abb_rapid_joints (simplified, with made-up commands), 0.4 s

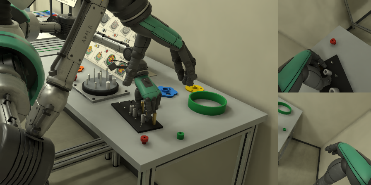R joints 20 81 45 116 91 -111 21, 343 -415 1213, 0 0 -100, 100 0 0, 96, tips 15 -12 123, 21 106 124, 4 106 125, -13 107 122, -28 104 102. L joints 87 40 -89 99 93 -50 -19, 495 16 885, 0 0 -100, -28 96 0, 15, tips 15 -26 124, 15 -68 125, 7 -44 74, -10 -40 66, -21 -39 60. Torso joints 237. Base. Camera 88 -1000 1469, 32 85 -41, 94 -32 7
T_ROB_R: MoveAbsJ [20.0,81.1,44.7,116.0,91.4,-111.3,21.1], v10, fine, tool0;
T_ROB_R: g_MoveTo 96.0;
T_ROB_R: Set_thumb [14.9,-12.0,123.1];
T_ROB_R: Set_index [21.1,105.6,124.2];
T_ROB_R: Set_middle [3.9,106.3,125.3];
T_ROB_R: Set_ring [-12.5,106.7,121.6];
T_ROB_R: Set_little [-28.2,104.3,102.2];
T_ROB_L: MoveAbsJ [87.4,39.8,-89.3,98.6,93.0,-50.0,-19.3], v10, fine, tool0;
T_ROB_L: g_MoveTo 15.2;
T_ROB_L: Set_thumb [15.0,-25.8,124.1];
T_ROB_L: Set_index [15.4,-68.3,125.2];
T_ROB_L: Set_middle [6.6,-43.6,73.6];
T_ROB_L: Set_ring [-9.9,-40.4,66.0];
T_ROB_L: Set_little [-21.0,-38.7,59.8];
Set_torso [236.8];
Set_base [0.0,0.0,0.0];

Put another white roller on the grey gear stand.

T_ROB_L: MoveAbsJ [87.3,39.8,-89.3,98.5,92.8,-49.9,-19.4], v10, fine, tool0;
T_ROB_L: g_MoveTo 9.4;
T_ROB_L: Set_thumb [15.0,-29.8,124.1];
T_ROB_L: Set_index [15.4,-64.3,125.2];
T_ROB_L: Set_middle [6.6,-43.6,73.3];
T_ROB_L: Set_ring [-9.9,-40.5,65.9];
T_ROB_L: Set_little [-20.7,-38.6,59.8];
Set_base [0.0,-0.2,0.0];
